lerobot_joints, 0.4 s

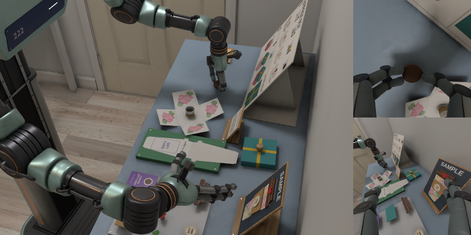R joints 30 9 62 71 -83 15, 621 -109 993, 20 88 -44, 95 -29 -13, 126, tips 0 -75 146, 12 74 147, -12 74 147. L joints 8 27 73 26 -83 119, 450 438 791, 0 0 -100, 60 -80 -1, 31, tips 0 26 130, 12 -23 130, -12 -22 131. Torso joints 820. Base. Camera 873 -691 1795, -34 63 -69, 91 42 -6
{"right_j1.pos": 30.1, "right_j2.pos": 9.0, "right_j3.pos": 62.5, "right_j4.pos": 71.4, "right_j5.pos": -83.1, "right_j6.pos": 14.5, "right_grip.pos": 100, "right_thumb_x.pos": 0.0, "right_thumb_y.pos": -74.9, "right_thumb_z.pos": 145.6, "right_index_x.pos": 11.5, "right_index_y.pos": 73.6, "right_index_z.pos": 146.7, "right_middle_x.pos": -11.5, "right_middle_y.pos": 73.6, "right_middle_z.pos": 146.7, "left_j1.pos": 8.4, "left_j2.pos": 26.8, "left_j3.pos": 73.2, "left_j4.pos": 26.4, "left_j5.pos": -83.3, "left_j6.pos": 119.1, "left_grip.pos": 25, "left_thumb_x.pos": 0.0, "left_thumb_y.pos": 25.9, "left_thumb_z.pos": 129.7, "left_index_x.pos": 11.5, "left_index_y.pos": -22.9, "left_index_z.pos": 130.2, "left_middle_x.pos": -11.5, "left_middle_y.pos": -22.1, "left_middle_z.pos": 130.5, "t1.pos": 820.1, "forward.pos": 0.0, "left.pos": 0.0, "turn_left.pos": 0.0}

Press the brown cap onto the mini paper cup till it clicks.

{"right_j1.pos": 30.1, "right_j2.pos": 9.0, "right_j3.pos": 62.4, "right_j4.pos": 71.3, "right_j5.pos": -83.1, "right_j6.pos": 14.5, "right_grip.pos": 100, "right_thumb_x.pos": 0.0, "right_thumb_y.pos": -74.9, "right_thumb_z.pos": 145.6, "right_index_x.pos": 11.5, "right_index_y.pos": 73.6, "right_index_z.pos": 146.8, "right_middle_x.pos": -11.5, "right_middle_y.pos": 73.6, "right_middle_z.pos": 146.8, "left_j1.pos": -0.2, "left_j2.pos": 20.1, "left_j3.pos": 93.5, "left_j4.pos": 19.7, "left_j5.pos": -93.0, "left_j6.pos": 120.8, "left_grip.pos": 13, "left_thumb_x.pos": 0.0, "left_thumb_y.pos": 21.9, "left_thumb_z.pos": 127.7, "left_index_x.pos": 11.5, "left_index_y.pos": -19.9, "left_index_z.pos": 129.2, "left_middle_x.pos": -11.5, "left_middle_y.pos": -20.1, "left_middle_z.pos": 129.7, "t1.pos": 820.1, "forward.pos": 0.0, "left.pos": 0.0, "turn_left.pos": 0.0}
